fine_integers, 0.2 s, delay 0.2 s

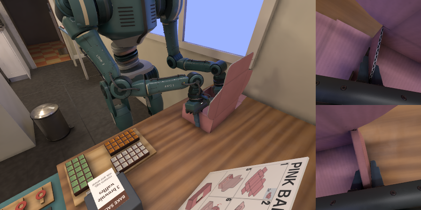R 433 65 23, 30 -4 -95, 3 -100 5, 12. L 433 293 18, 34 10 -93, 27 -96 0, 3. Base. Camera 695 -395 514, -62 51 -60, 65 76 -3
43295,6542,2292,30591,585,4718,1209,43349,29310,1802,-30097,-4192,-5527,268,0,0,0

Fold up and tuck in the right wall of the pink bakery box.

42840,6043,-337,30030,689,4934,942,43497,29318,1368,-30091,-4128,-5381,453,-7,10,3
